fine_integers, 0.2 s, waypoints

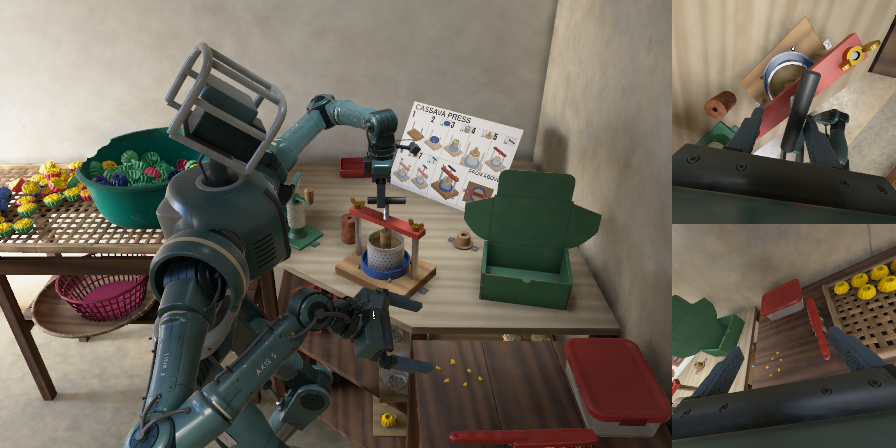R 465 -261 293, 82 33 -48, 21 -94 -28, 110. L 335 297 243, -1 0 -100, 11 -99 0, 53. Base. Camera 482 -1002 986, -17 83 -53, 98 18 -4
46472,-26142,29250,-24298,-699,-13596,11000,33501,29740,24261,31367,1682,-162,5253,0,0,0

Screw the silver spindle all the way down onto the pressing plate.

46466,-26125,29258,-24296,-703,-13598,11000,34957,28667,24021,31353,1679,-169,3909,8,0,0
